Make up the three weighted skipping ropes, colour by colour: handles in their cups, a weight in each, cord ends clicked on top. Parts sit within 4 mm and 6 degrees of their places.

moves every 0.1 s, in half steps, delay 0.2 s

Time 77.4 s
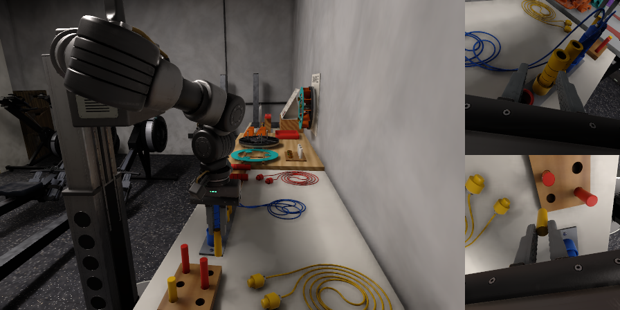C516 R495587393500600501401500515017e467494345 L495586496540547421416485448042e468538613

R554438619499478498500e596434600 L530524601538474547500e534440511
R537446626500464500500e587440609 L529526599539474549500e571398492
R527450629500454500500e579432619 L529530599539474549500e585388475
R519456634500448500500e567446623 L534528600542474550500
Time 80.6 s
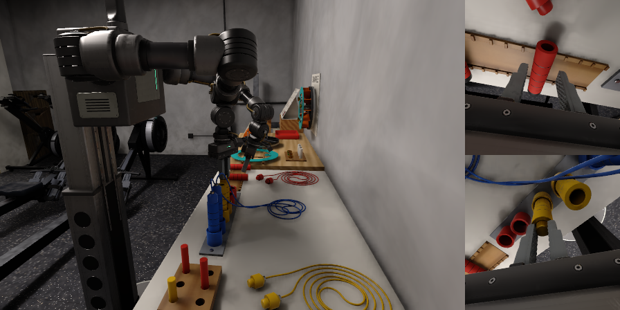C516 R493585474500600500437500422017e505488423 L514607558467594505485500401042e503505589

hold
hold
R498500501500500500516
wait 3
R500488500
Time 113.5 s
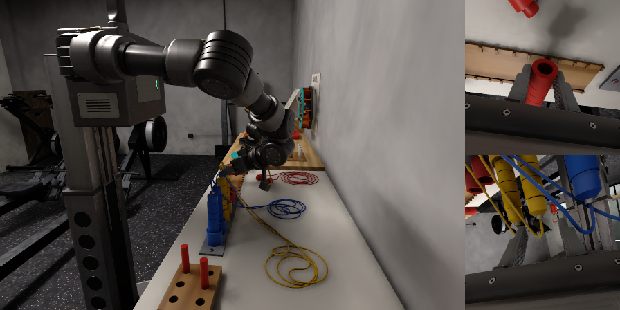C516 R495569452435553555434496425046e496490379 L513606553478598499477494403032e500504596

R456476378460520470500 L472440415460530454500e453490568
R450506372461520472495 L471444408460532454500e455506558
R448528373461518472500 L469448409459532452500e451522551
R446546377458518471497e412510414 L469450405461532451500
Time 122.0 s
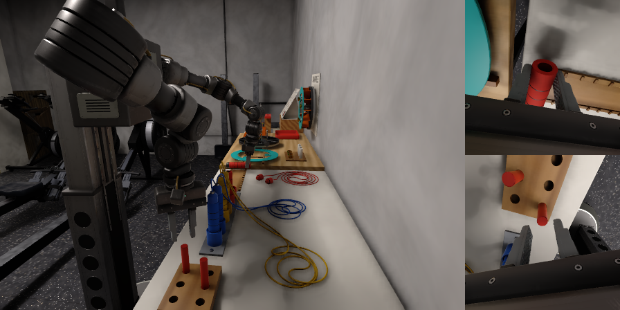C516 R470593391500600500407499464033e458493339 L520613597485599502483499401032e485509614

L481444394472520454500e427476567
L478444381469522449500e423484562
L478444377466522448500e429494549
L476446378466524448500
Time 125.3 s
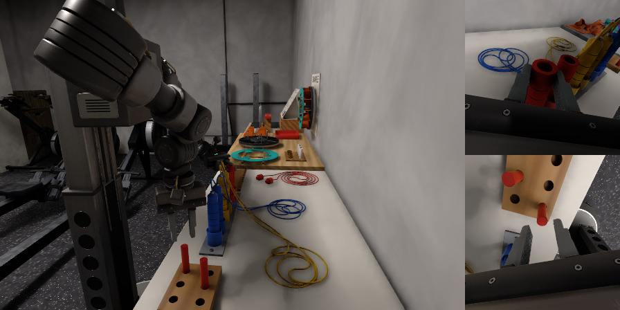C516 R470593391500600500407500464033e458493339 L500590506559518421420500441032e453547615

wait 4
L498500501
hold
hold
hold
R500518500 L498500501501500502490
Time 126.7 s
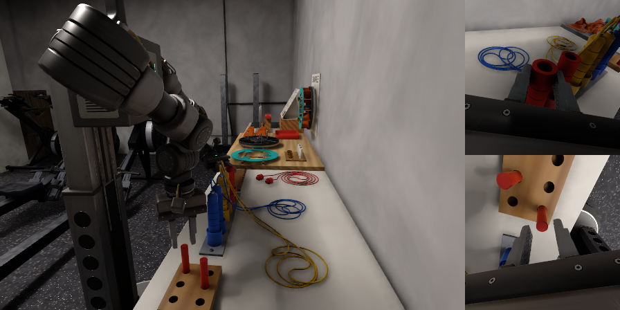C516 R471599390499600500407499464033e459497340 L499591506559518421420500440032e453548615

hold
L500500500
hold
R500498500 L498498504
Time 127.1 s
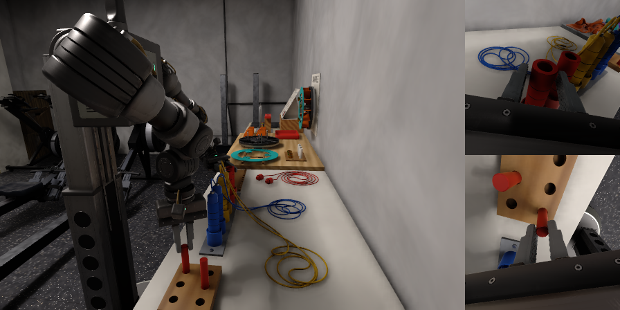C516 R470601390500600499407500464017e459498340 L499591506559518421420500440042e453548615

R500484500 L485486518
R500466500 L474474535501500502500
R498444501 L480470546503494510500
R504430502 L498474549503486521500
R529426507 L521484553504476535500
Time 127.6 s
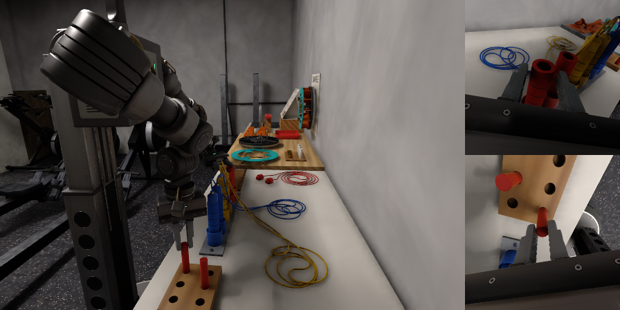C516 R471597390500600500407500464017e458495339 L496588511559519421420500440042e450543621

R556428514 L536498560507468544500
R578426536 L548508565508464551500
R585424560e577436558 L550516564508464551504e534444520
R580428584500504500500e587434572 L549522562508466551500
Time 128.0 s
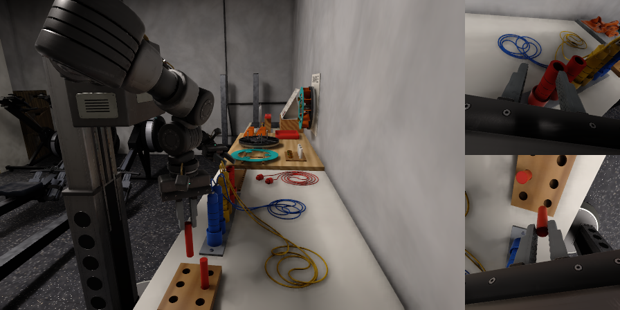C516 R477582392500600500407500464017e463485342 L501585522565538434434484427042e450534626

R572434599500508500500e590442589 L548524560507466553500
R562444610500512500500e586452598 L547526558507464553500
R557450617502514499500 L546526557509464552500
R552456620502516499500 L546528557509464552500
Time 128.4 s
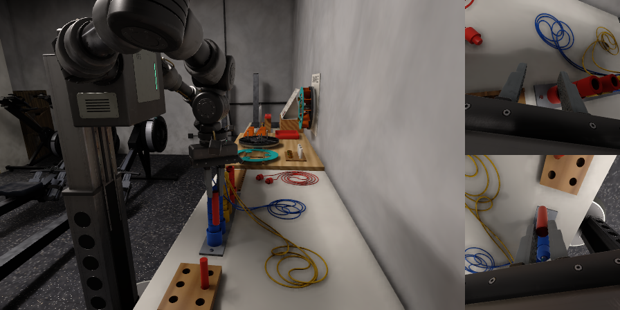C516 R493568409500600499406499467017e481473359 L511590533560563451462469413046e460522628

R547460623502518499500e562450621 L546530557509464552500
R539466625500518500500e554450628 L545532555509464552500
R534470628500516500500e545464624 L541532552508464555500
R529474633502516499500e537484622 L540532551508464555500
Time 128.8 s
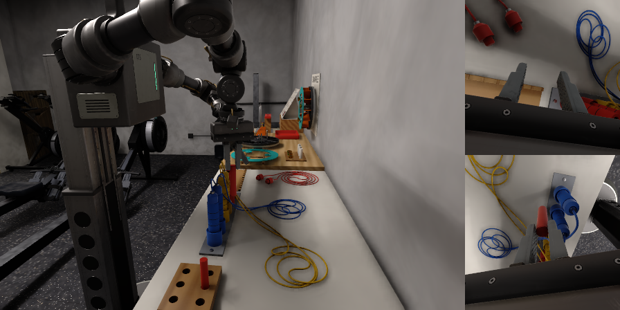C516 R503560433500600500402500478017e494464383 L520595545545584469496467406046e474512623

R529476636502518499500e530488626 L541532548508464555500
R521482633502518499500 L537534545509466552500
R514486634500516500500 L535534542509466552500
R505492635500516500500 L530534536507468549500
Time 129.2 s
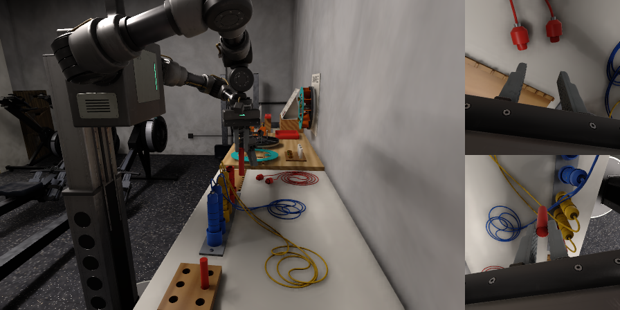C516 R509555460499600500400499490017e501462408 L529602555517597482530477407046e487508612

R497500637500518500500 L525530527507470544500
R484510633502518499500 L513524518506478531500
R470518625502516499500 L507518508505486520500
R454526602501516497500 L500510504
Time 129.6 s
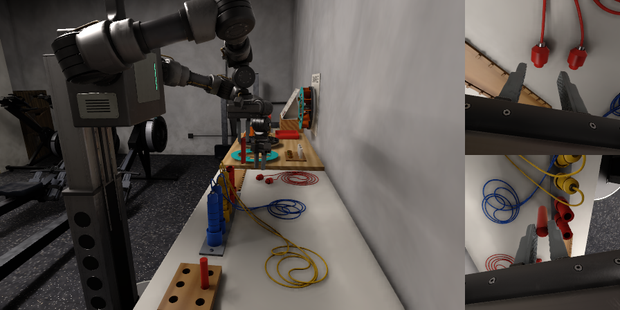C516 R511554487499600500400499502017e502464434 L535608562488598487554495416046e498511597

R446532575501514497500
R452530541500510500500
R462524519501506502500 L499500498500500500500
R481512504
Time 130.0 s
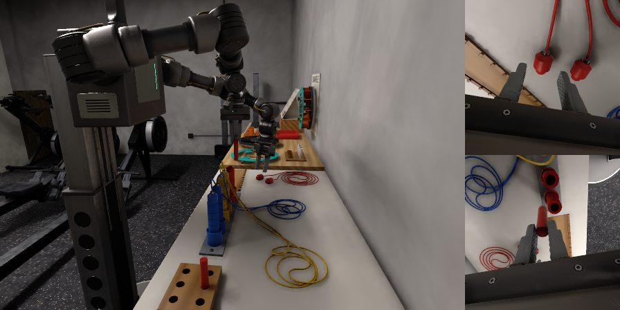C516 R502560506500600500401500513017e499470450 L535610563483598488557500418046e499512593

R493504499
hold
hold
hold
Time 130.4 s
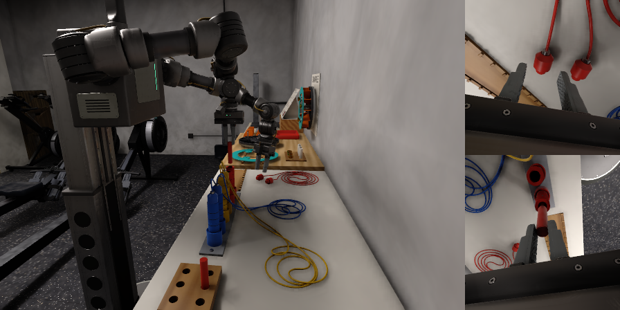C516 R499562508499600500401499515017e499472451 L535610563483598488557500418046e499512593

R499506498
R498514497
R498526497
R499532498499500498500
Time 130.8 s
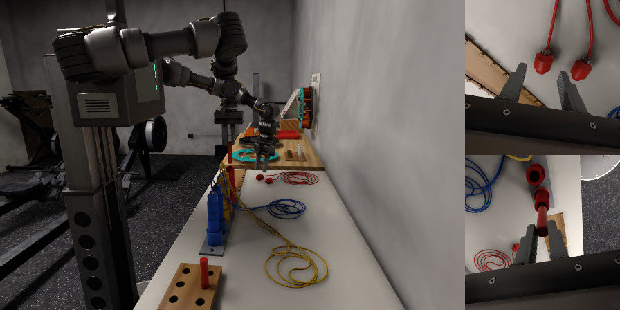C516 R498563508499600500401499515017e500473451 L535610563483598488557500418046e499512593

R500542500
R498548501
R498550501
R500550500
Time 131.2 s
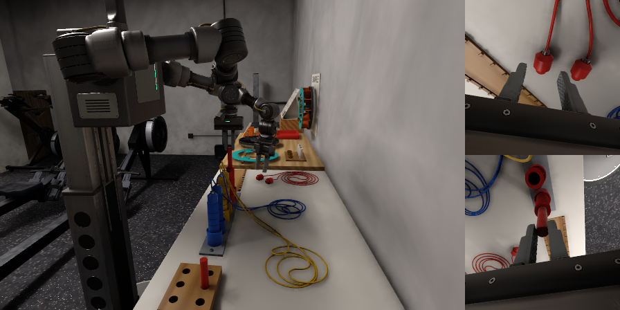C516 R498571507500600500401500515017e500478452 L535610563483598488557500418046e499512593

R500548500
R499548498
R499536498
R500522500
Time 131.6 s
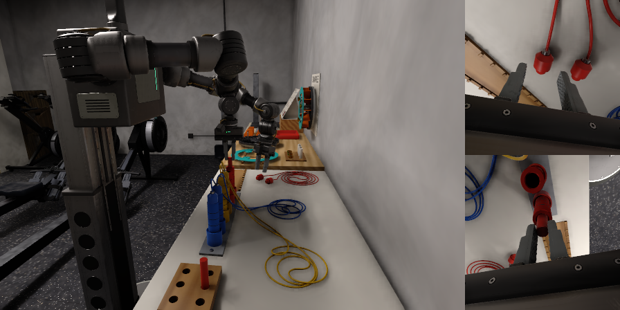C516 R498581508500600500401500515017e500486454 L535610563483598488557500418046e499512593

R498508501 L500498500
hold
hold
hold
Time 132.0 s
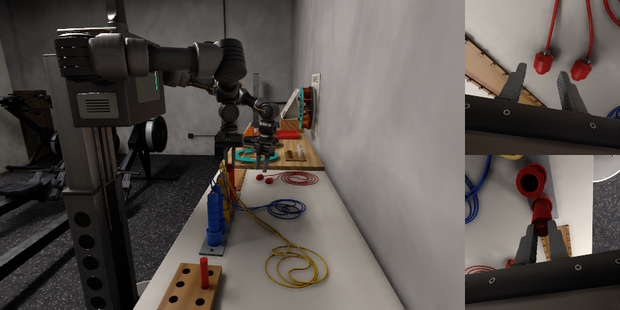C516 R498585508500600500401500515017e500488454 L535610563483598488557500418046e499512593

R500500500500502500516
hold
R500500500500500500500
hold
R500488500
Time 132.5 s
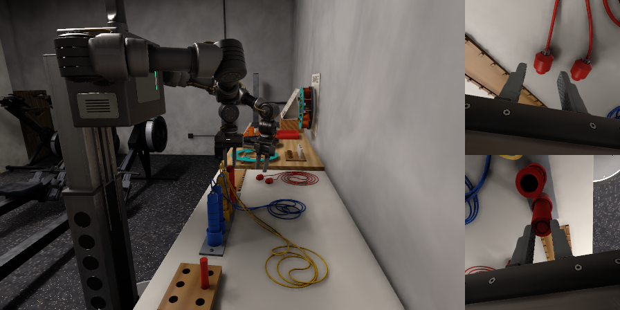C516 R498586508500600500401500515033e500488454 L535610563483598488557500418046e499512593

R499468498
R515450489
R541444470
R559448439
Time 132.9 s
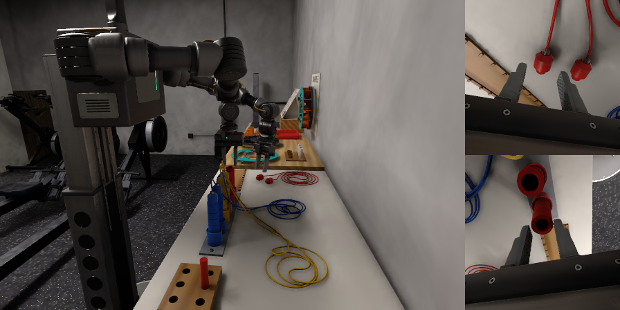C516 R498582508500600500401500515033e500484453 L535610563483598488557500418046e499512593

R560456406e520452410
R546470379
R535480363
R519492360
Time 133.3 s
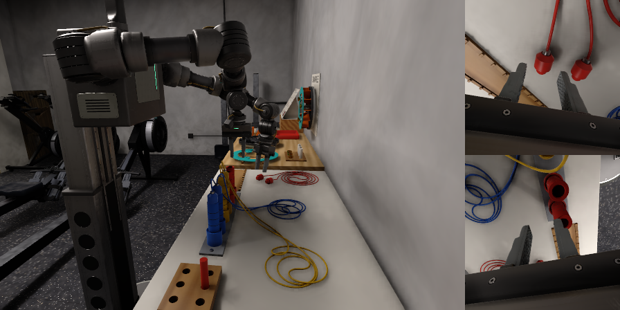C516 R509572494500600500401500515033e504475436 L535610563483598488557500418046e499512593

R511500361
R504506362 L500500500
R500508362
R496512360
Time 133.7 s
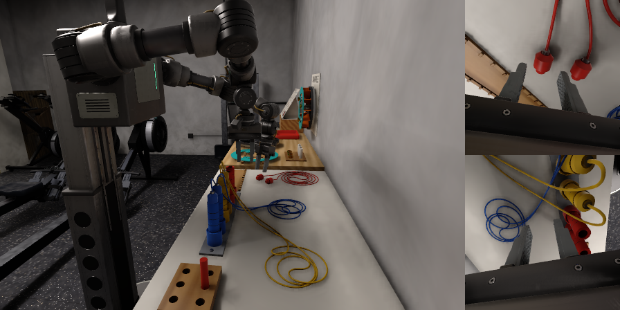C516 R512571466500600500401500515033e504473409 L535610563483598488557500418046e499512593

R490516361e466500379
R485518361
R482520363
R476524364
